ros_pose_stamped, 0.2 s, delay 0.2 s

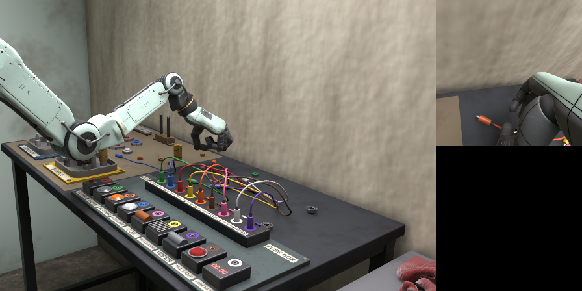R 750 -283 56, 22 6 -97, 28 -96 1, 13, tips 22 33 129, 23 78 131, 7 53 89, -13 48 80. Base. Camera -566 -829 476, 89 36 -27, 38 -93 2
pose: {position: {x: 0.7502, y: -0.2832, z: 0.0564}, orientation: {x: -0.983, y: -0.142, z: -0.112, w: 0.012}}
gripper: {position: 0.0127}
thumb: {thumb_x: 0.0224, thumb_y: 0.0335, thumb_z: 0.1288}
index: {index_x: 0.0232, index_y: 0.0781, index_z: 0.1307}
middle: {middle_x: 0.0074, middle_y: 0.0526, middle_z: 0.0891}
ring: {ring_x: -0.0132, ring_y: 0.0484, ring_z: 0.0799}
base: {forward: 0.0000, left: 0.0000, turn_left: 0.000}

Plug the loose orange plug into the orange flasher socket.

pose: {position: {x: 0.7595, y: -0.2820, z: 0.0263}, orientation: {x: -0.977, y: -0.176, z: -0.119, w: 0.019}}
gripper: {position: 0.0107}
thumb: {thumb_x: 0.0224, thumb_y: 0.0347, thumb_z: 0.1280}
index: {index_x: 0.0236, index_y: 0.0777, index_z: 0.1303}
middle: {middle_x: 0.0079, middle_y: 0.0523, middle_z: 0.0890}
ring: {ring_x: -0.0132, ring_y: 0.0481, ring_z: 0.0796}
